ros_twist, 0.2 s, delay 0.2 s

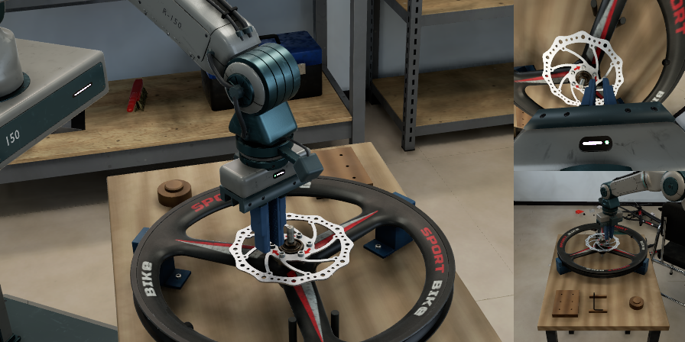R 702 -203 118, 0 0 -100, -42 -91 0, 12. Camera 1099 -1018 745, -39 77 -50, 90 42 -5

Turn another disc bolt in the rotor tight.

twist: {linear: {x: -0.007, y: 0.019, z: 0.001}, angular: {x: 0.00, y: 0.00, z: 1.81}}
gripper: {position: 0.012}
